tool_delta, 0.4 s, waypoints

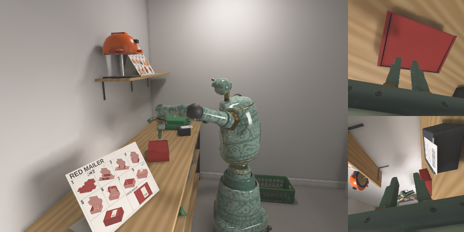R 220 517 2055, -93 0 -36, 0 100 0, 30. L -117 487 1450, -13 96 24, -13 -26 96, 20. Base. Camera 668, -1 23 97, 100 3 0

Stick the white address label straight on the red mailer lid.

R506545509500498500500 L500500500500500500500 B500500500
